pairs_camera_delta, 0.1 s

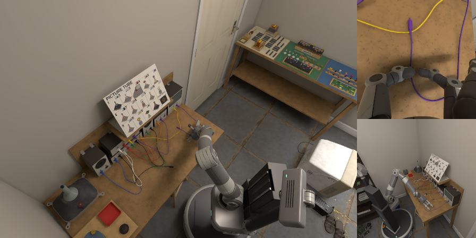R 105 124 1715, -33 11 94, 63 -71 31, 6, tips 0 -16 158, 30 124 157, 0 13 160, -30 124 157. Camera 1460, 7 -59 -81

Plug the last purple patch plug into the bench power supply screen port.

position x=+9 y=+8 z=-4 rotation rx=-0.3 ry=+0.1 rz=-0.1 grip=+1 thumb thumb_x=+0 thumb_y=-1 thumb_z=+1 index index_x=+0 index_y=+0 index_z=+1 middle middle_x=+0 middle_y=+0 middle_z=+0 ring ring_x=+0 ring_y=+0 ring_z=+1
